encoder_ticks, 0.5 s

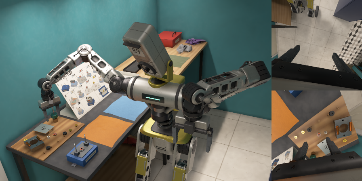R joints 34 122 -59 100 -66 68 -88, 227 -588 146, 0 0 -100, 93 -36 0, 61. L joints -16 134 36 107 134 -89 37, 364 270 335, 0 0 -100, 0 100 0, 110. Torso joints 428. Base. Camera 1102 480 970, -76 -44 -47, -47 88 -7
2439,3438,1379,3188,1299,2818,1051,61,1869,3569,2456,3261,3569,1031,2463,110,428,0,0,2048

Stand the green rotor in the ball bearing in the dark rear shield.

2429,3441,1325,3099,1345,2800,1159,61,1869,3569,2456,3261,3569,1031,2464,110,428,0,0,2048
